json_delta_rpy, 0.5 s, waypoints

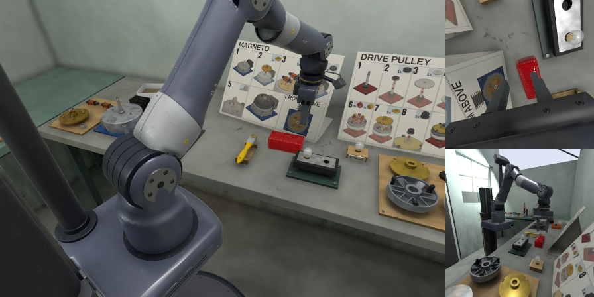R 612 -58 121, -1 0 -100, -96 -29 0, 41. Base. Camera -113 -366 585, 58 54 -61, 65 -76 -5

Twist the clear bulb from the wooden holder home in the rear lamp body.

{"arm": {"position": {"x": 59.1, "y": -156.7, "z": -13.3}, "rotation": {"roll": -0.3, "pitch": -0.1, "yaw": 0.0}}, "base": {"forward": -0.1, "left": -0.1, "turn_left": 0.0}}
